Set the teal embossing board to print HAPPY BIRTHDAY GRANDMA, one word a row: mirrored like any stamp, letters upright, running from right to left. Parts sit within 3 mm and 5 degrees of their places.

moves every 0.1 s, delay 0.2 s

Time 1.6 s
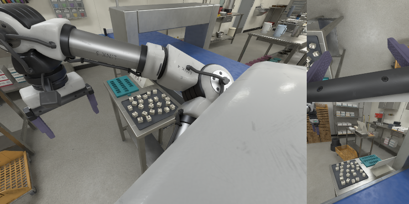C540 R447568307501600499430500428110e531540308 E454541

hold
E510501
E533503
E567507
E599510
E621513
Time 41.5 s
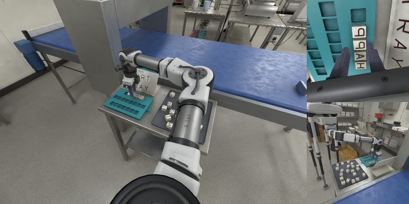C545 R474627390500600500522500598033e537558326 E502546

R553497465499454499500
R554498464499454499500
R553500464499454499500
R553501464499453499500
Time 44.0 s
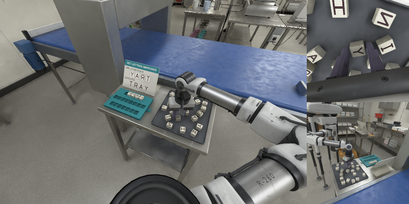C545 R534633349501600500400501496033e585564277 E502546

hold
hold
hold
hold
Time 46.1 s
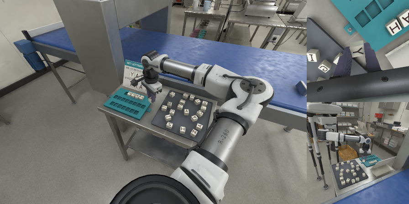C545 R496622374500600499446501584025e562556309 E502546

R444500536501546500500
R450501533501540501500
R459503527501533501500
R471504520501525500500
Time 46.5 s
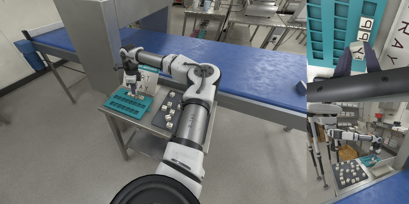C545 R472622390500600499511501599025e537555325 E502546

R481506514500517500500
R491509507500509500500
R498512502
R501508500
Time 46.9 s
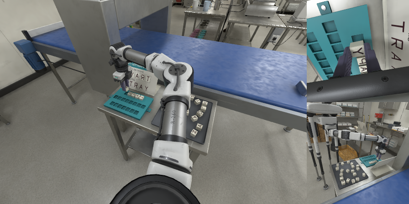C545 R460624398500600499543501590025e521558331 E502546

R501503500
hold
hold
R500505500
R500509500500499500500
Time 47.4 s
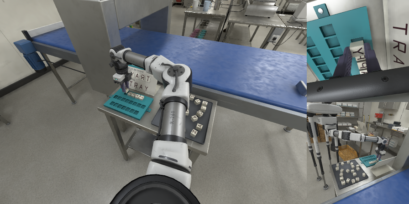C545 R460627398500600500544500590025e520560332 E502546

R500511500
R500509500
R500507500
R500505500
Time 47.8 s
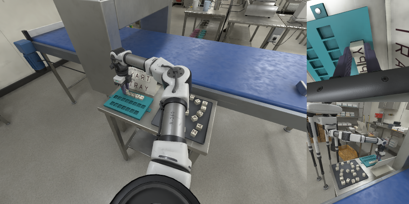C545 R460630398500600500543500590025e520561332 E502546

R500504500
R500504500
hold
hold
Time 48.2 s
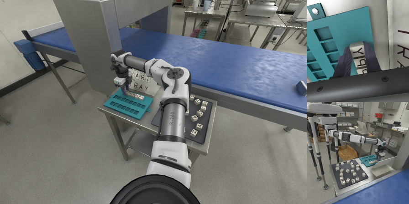C545 R460633398500600500543500590025e520562332 E502546

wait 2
R500501500499500500510
R500501500499500500508
R500501500500500500500
hold
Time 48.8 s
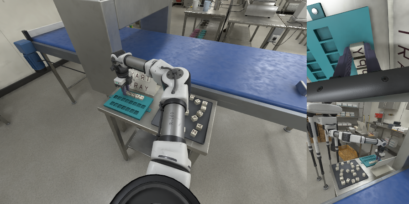C545 R460633398500600499543501590025e520563332 E502546

R500495501
R500488501
R503486497500501500500
R510488492500503500500
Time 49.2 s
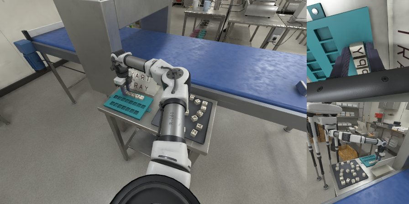C545 R460632398500600499543501590033e519563332 E502546

R518491487500507500500
R525493480500510500500
R534494473500513500500
R542494467500516500500
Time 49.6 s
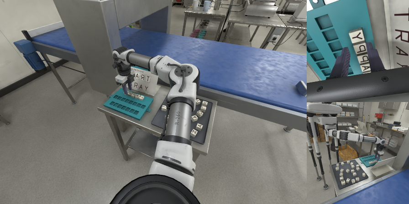C545 R466627394500600499550500587033e525559330 E502546

R546496464500517500500
R547497463499518500500
R548498463499518501500
R548499462499518500500e544491461
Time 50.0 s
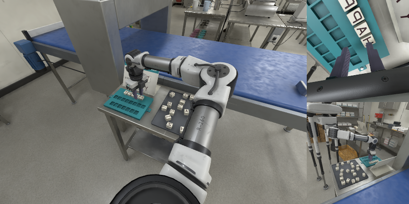C545 R483625380500600500568499573033e545552320 E502546

R548501462500518500500
R548502463500518500500
R545503466499517500500
R538504470499515500500e528505463
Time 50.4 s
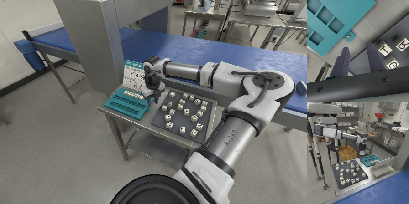C545 R504625363500600501585500552033e564547303 E502546

R529506477499511500500e524515471
R521507484499508500500
R513506490500505500500
hold
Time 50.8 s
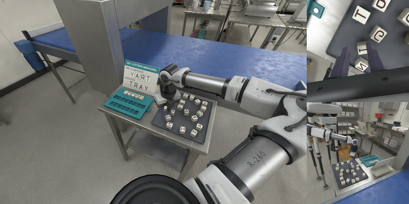C545 R518627351500600500594500534033e576549287 E502546

hold
hold
hold
R501506500
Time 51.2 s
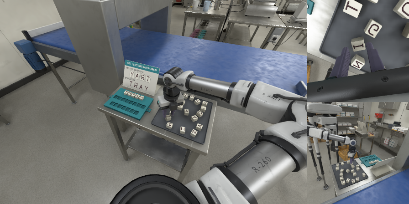C545 R521628350500600501595500531033e579549283 E502546

R501511501
R501511501
R500509500
R500507500
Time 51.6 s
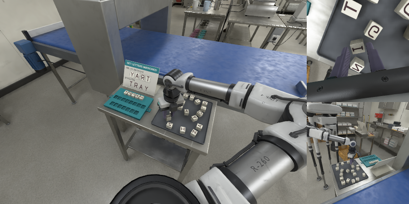C545 R521631350500600500595500531033e579551284 E502546

R500505500
hold
hold
hold
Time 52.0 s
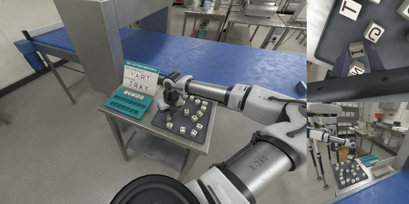C545 R521633350500600500595500531033e579552284 E502546

R500500500500500500467
hold
hold
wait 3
R500497500
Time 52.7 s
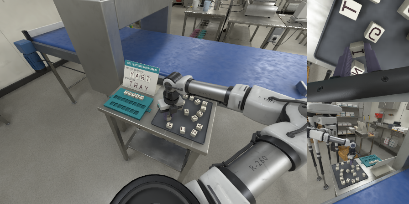C545 R521633350500600500595500531025e579552284 E502546

R500492500
R500486500
R500483500
R497485502499498500500
R491488505499495500500
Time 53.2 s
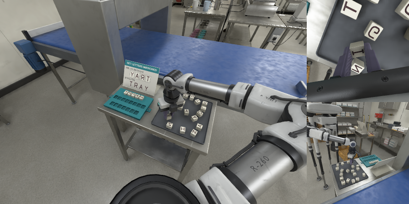C545 R521630350500600501595500531025e579551284 E502546

R483492510500490500500
R475493514500485500500
R467494519500481500500
R459494524501477500500
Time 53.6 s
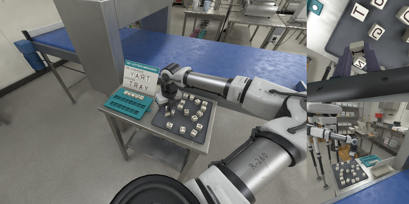C545 R517625352500600500592500539025e576549287 E502546

R455496526501474500500
R454498527500473500500
R458500525500475500500
R463501521501479500500
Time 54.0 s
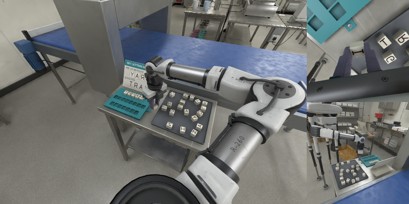C545 R501622362500600500574500567025e566550302 E502546

R471503516501484500500
R480505512501488500500
R488507507500493500500
R495510503500497500500
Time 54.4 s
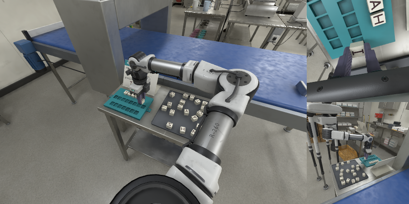C545 R485623371500600500549500587025e554554315 E502546

R500510500
hold
R500501500
hold
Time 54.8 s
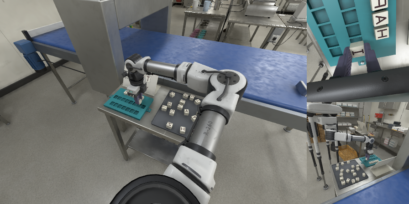C545 R482627373500600500543500590025e551556317 E502546

hold
R499504499
R498508499500500501500
R498509499
R500508500
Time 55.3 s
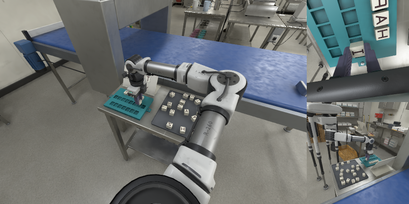C545 R482628373500600500543500590025e551557318 E502546

R500507500
R500506500
R500505500
R500504500
